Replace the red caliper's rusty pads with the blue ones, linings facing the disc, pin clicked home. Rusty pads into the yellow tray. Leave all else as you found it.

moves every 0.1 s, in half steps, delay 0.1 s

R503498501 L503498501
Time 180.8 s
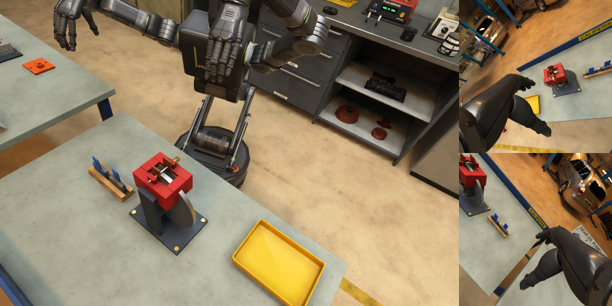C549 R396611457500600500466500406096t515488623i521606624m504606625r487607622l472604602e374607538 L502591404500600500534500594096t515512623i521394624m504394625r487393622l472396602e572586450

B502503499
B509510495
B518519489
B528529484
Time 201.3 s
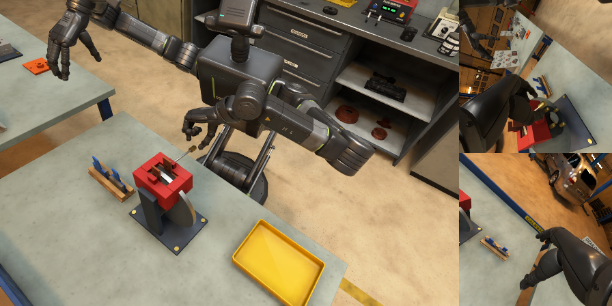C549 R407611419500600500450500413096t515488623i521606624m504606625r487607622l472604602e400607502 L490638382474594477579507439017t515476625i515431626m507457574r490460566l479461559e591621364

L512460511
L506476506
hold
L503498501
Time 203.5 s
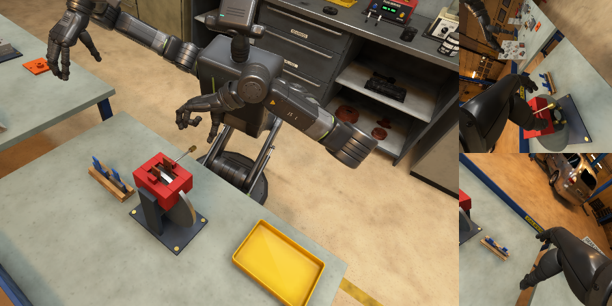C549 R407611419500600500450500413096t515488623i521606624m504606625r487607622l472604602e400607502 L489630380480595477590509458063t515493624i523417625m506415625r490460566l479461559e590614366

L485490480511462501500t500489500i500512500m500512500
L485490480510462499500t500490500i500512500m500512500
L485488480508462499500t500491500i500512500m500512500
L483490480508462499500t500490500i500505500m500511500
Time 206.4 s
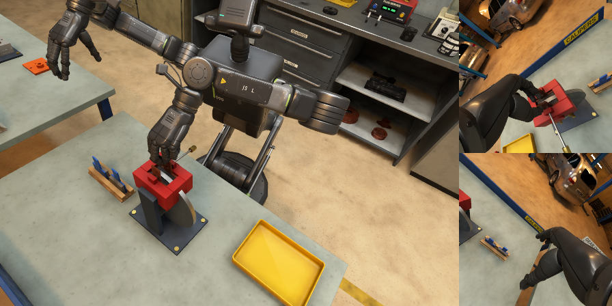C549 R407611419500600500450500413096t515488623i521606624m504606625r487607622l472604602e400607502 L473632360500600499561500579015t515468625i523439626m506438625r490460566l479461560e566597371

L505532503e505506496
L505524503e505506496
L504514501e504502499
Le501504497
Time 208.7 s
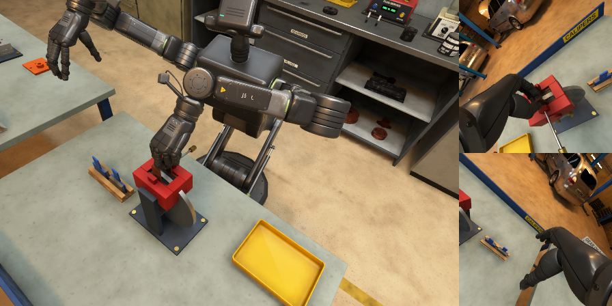C549 R407611419500600500450500413096t515488623i521606624m504606625r487607622l472604602e400607502 L473638360500600499561500579000t515459623i524446625m506446625r490460560l479460554e567599371

L499494498
L499492496m498525483r500499498l500499498
L501488497
L502486499
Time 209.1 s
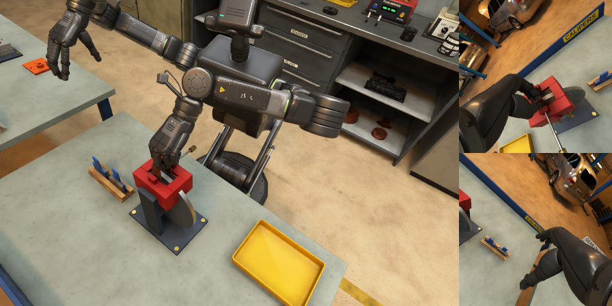C549 R407611419500600500450500413096t515488623i521606624m504606625r487607622l472604602e400607502 L473638360501600500561500579000t515459623i524446625m506446625r491459557l479460552e567599371

L502484499m498524484r499499499l500499499
L502486499
hold
Lr500499499
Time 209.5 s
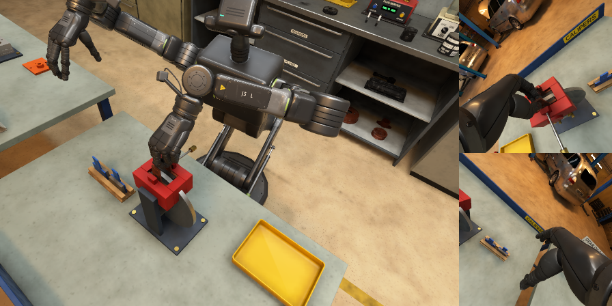C549 R407611419500600500450500413096t515488623i521606624m504606625r487607622l472604602e400607502 L473636359500600499561500579000t515459623i524446625m506446625r490458557l478459552e567598371

hold
hold
L503478501496500506500
L503456503489500510500
L505430503485500511500
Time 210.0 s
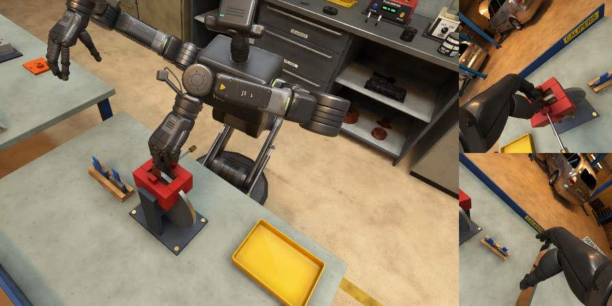C549 R407611419500600500450500413096t515488623i521606624m504606625r487607622l472604602e400607502 L473634359498600498561503579000t515459623i524446625m506446625r490458556l478459551e568597372

L507418502487500511500
L509400497492504507500e507470521
L518394490497508503500e511472520
L548412480497520505500e544494504
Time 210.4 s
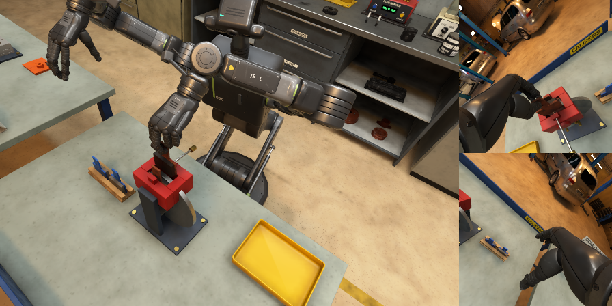C549 R407611419500600500450500413096t515488623i521606624m504606625r487607622l472604602e400607502 L473617359492599490562513578000t515458623i524446625m506445625r490458556l478459551e570592375

L580444469498530507500e582524487
L602474460497536509500e609552479
L606494458497538509500e610562482
L599524463497538509500
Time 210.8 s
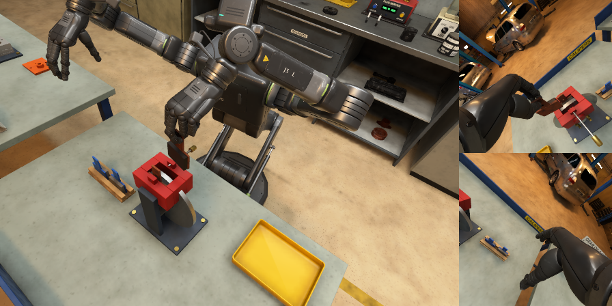C549 R407611419500600500450500413096t515488623i521606624m504606625r487607622l472604602e400607502 L488607352486598490575517563000t515458623i524446625m506445625r490458556l478459551e588599372

L594546467497538509500
L587568469496534508500
L580578469496532508500t509455467i494526485m498525483r500499500
L575584471498530507500
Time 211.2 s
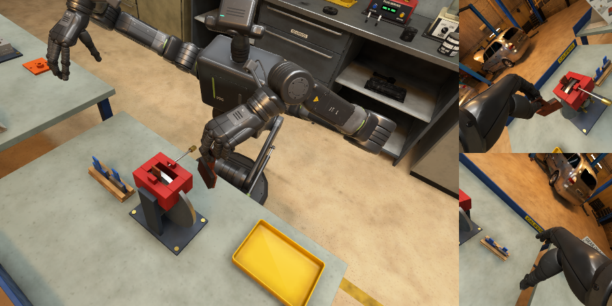C549 R407611419500600500450500413096t515488623i521606624m504606625r487607622l472604602e400607502 L506618345478597492587523543000t515458623i524446625m506445625r490458556l478459551e607617372

L575584471498530507500e571570523
L575584473498528507500e568562532
L575584473496528508500e559556533
L575584471496530508500e548550530
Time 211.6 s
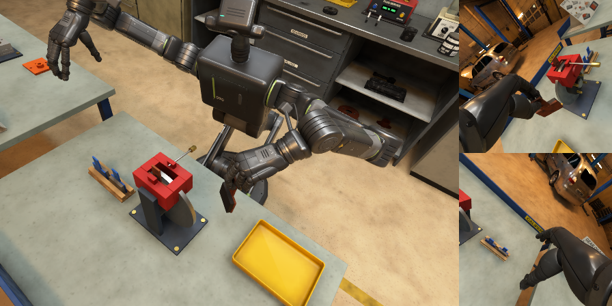C549 R408611419500600500450500413096t515488623i521606624m504606625r487607622l472604602e400607502 L520635339471596496593529525000t515458623i523445625m506445625r490457556l478459551e621630377

L575584471496530508500
L573582472498530507500
L573582473497528505500
L569578473496528506500
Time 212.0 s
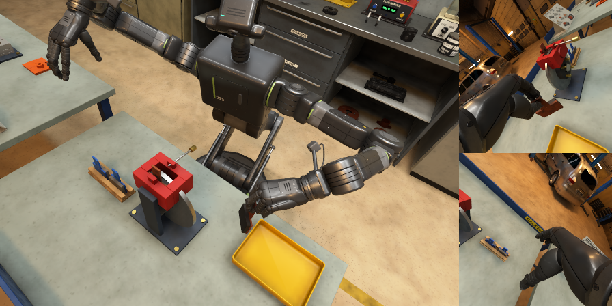C549 R408611419500600500450500413096t515488623i521606624m504606625r487607622l472604602e400607502 L535652334466594501594534505000t515458623i523445625m506445625r490457556l478459551e628638382

L561570475496526506500
L549554482497520505500
L534536489499514503500t508455468m498526482
L518516496498508501500
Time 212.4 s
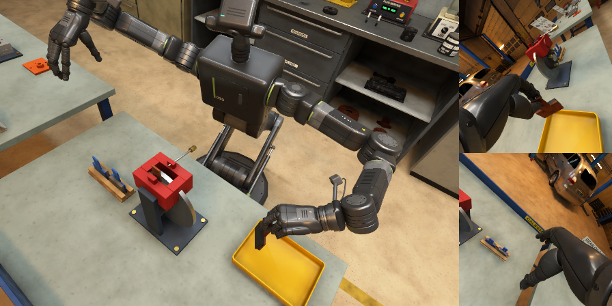C549 R408611418500600500450500413096t515488623i521606624m504606625r487607622l472604602e400607502 L546666329463593505592537490000t515458623i523445625m506445625r490457556l478459551e629641383

hold
L501496502
hold
hold
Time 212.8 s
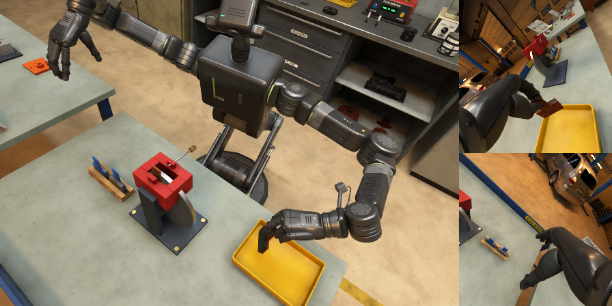C549 R408611419500600500450500413096t515488623i521606624m504606625r487607622l472604602e400607502 L548668328463593505592537487000t515458623i523445625m506445625r490457556l478459551e629641383

hold
L499496503
L497496503
hold
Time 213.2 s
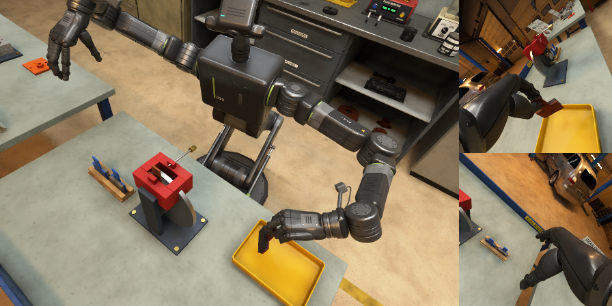C549 R408611419500600500450500413096t515488623i521606624m504606625r487607622l472604602e400607502 L547668328463593505592537488000t515458623i523445625m506445625r490457556l478459551e629641383

hold
hold
L501514504501500504500
L502534506501500508500
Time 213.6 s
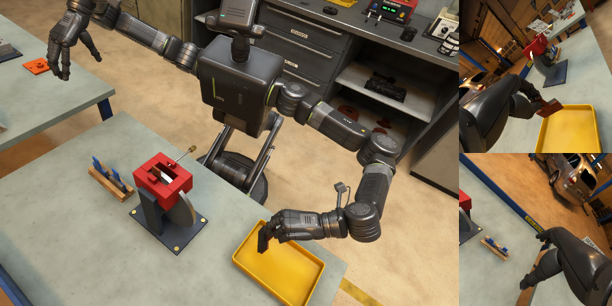C549 R408611419500600500450500413096t515488623i521606624m504606625r487607622l472604602e400607502 L547668328462593505592538488000t515458623i523445625m506445625r490457556l478459551e629641383

L504554505502500512500
L504558505501500515500t508456469i494527484
L503558503503500514500
L503550503502500512500
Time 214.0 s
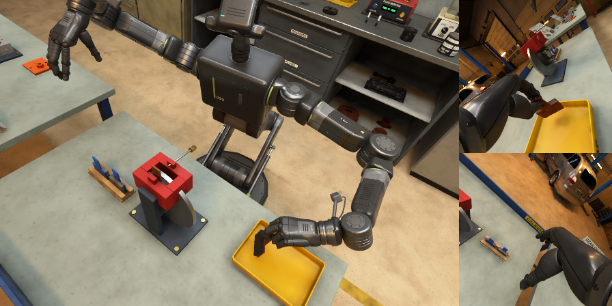C549 R408611419500600500450500413096t515488623i521606624m504606625r487607622l472604602e400607502 L547680329455589506588546488000t515458623i523446625m506445625r490457556l478459551e630644385

L503536503501500508500
L501522504500500506500
L501508504
L501500502
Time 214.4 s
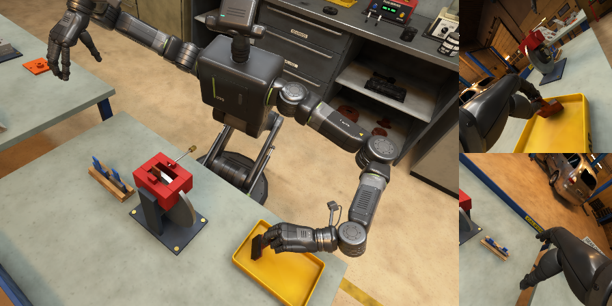C549 R408611419500600500450500413096t515488623i521606624m504606625r487607622l472604602e400607502 L548686329450587507586550489000t515458623i524446625m506445625r490457556l478459551e631646385

hold
hold
hold
L501498502t503475488i497514493m499514492
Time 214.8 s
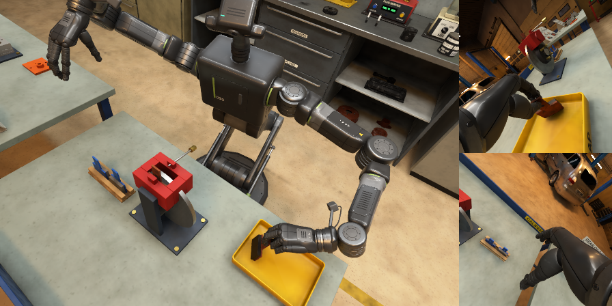C549 R408611419500600500450500413096t515488623i521606624m504606625r487607622l472604602e400607502 L548686329451587507586550489000t515458623i524446625m506445625r490457556l478459551e630646385

L503500503t499500500i500501500m500501500
L505502503t500501500i500499500m500499500
L507502502t500501500i500498500m499499500
L513508500t500501499i500498499m499499499
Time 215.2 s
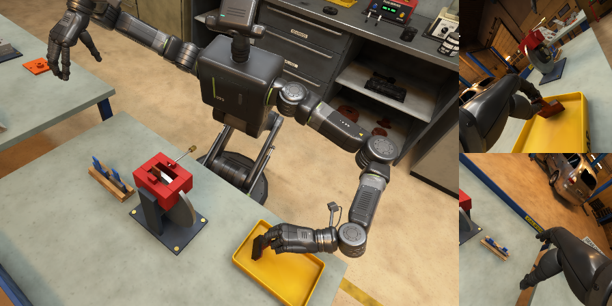C549 R408611419500600500450500413096t515488623i521606624m504606625r487607622l472604602e400607502 L549687329450587507586550488003t514461624i524444625m507443626r490457556l478459551e631646385

L519514500501500502500t500502499i500497499m500498499
L521520499t501509500i500491500m500492499r500502503l500501501e503498503
L521522499499500504500t501511501i500493501m500492500r500503504l501503503e499498498
L520520497499500504500t501508501m500494500r500502506l501502505
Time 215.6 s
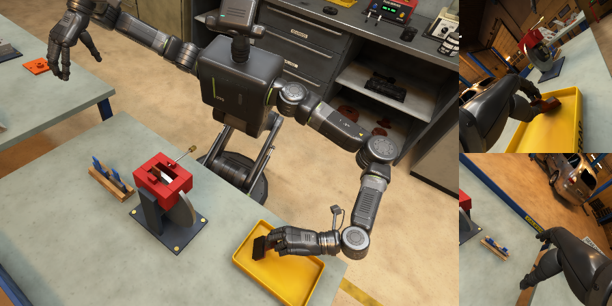C549 R408611418500600500450500413096t515488623i521606624m504606625r487607622l472604602e400607502 L552691328449586507585551488017t515469624i524437625m506437625r490459558l478460553e631646385

L521520499500500506500t500504501m500498500
L523516501r500500503
L525506498501500502500r500500502l500500502
L528496497r500500502
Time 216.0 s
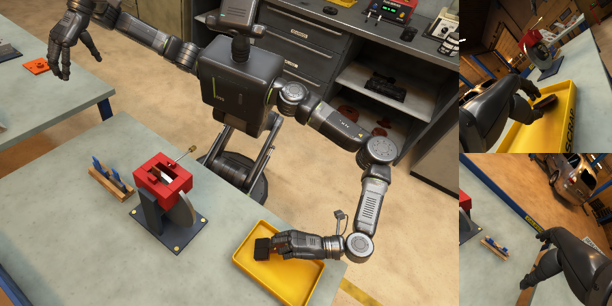C549 R408611418500600500450500413096t515488623i521606624m504606625r487607622l472604602e400607502 L557694328447584507583554489023t515474625i524436626m506435625r490460563l479461557e631647386

L529490499t500498500r500500502l500500502
L527486499r500500502l500500502
L525486498r500500502
L515490499t500498500
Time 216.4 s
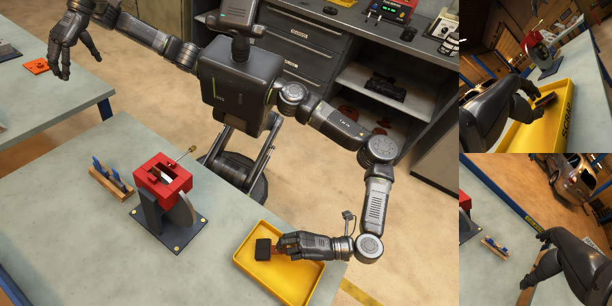C549 R408611419500600500450500413096t515488623i521606624m504606625r487607622l472604602e400607502 L562693327447584507583554489022t515472625i524436626m506435625r490460565l478461559e632646387

hold
hold
hold
hold
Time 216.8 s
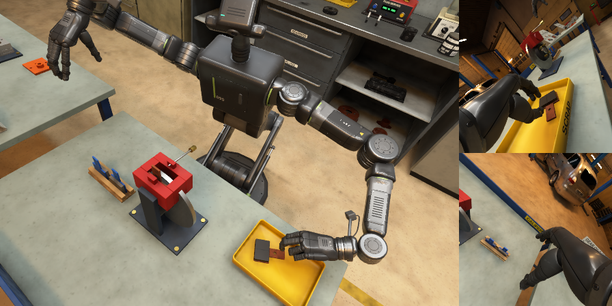C549 R408611419500600500450500413096t515488623i521606624m504606625r487607622l472604602e400607502 L563692327447584507584554489021t515471625i524436626m506435625r490459566l478461559e633646387

L499474503498500494500
L497446503497500486500
L485416505497496478500
L470402510499492473500
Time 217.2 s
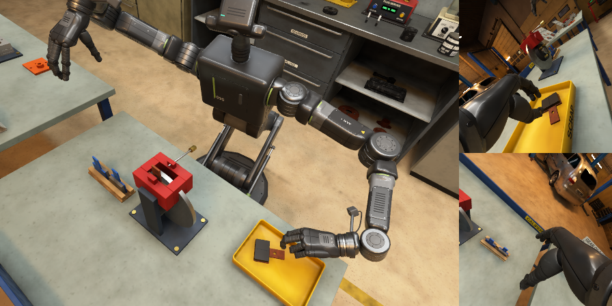C549 R408611418500600500450500413096t515488623i521606624m504606625r487607622l472604602e400607502 L563684327454588506588547489021t515471625i524436626m506435625r490459566l478461559e634644389

L444404516502484474500
L423414521503478478500
L406428527503472484500
L400436529504470488500
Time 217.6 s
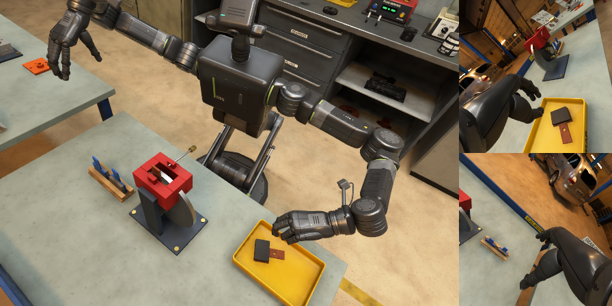C549 R408611419500600500450500413096t515488623i521606624m504606625r487607622l472604602e400607502 L549668330468595502595532502021t515471625i524436626m506435625r490459566l478461559e633641388

L396440530505468490500
L398442530505468490500
L396440530505468490500
L398442530505468490500
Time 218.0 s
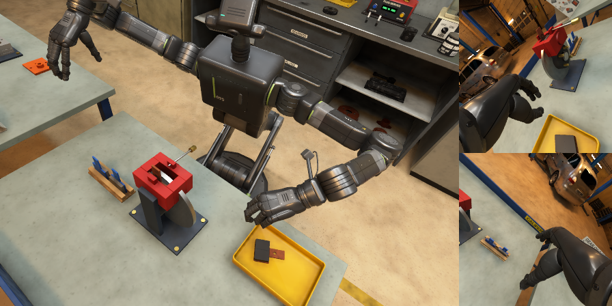C549 R408611419500600500450500413096t515488623i521606624m504606625r487607622l472604602e400607502 L529656336475597499594524523021t515471625i524436626m506435625r490459566l478461559e626638380

L398442530504468488500
L396442530504468488500
L396442528505468490500e405444449
L398442528503468491500
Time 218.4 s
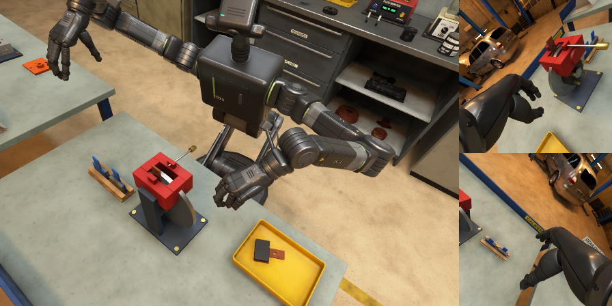C549 R407611419500600500450500413096t515488623i521606624m504606625r487607622l472604602e400607502 L509645341483599498589516543021t515471625i524436626m506435625r490459566l478461559e610630369

L398442528503466491500
L398442530505466490500
L398442530505468490500
L398442528504468488500e368426502
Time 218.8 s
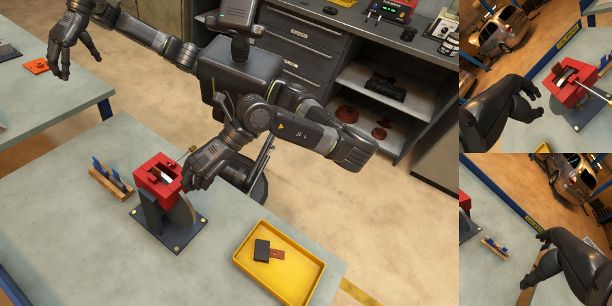C549 R407611419500600500450500413096t515488623i521606624m504606625r487607622l472604602e400607502 L489634346491600498578508562021t515471625i524436626m506435625r490459566l478461559e586617364

L399446527503468489500e368426516
L406452527503470491500e374434527
L425482523502478493500
L450514515503484495500
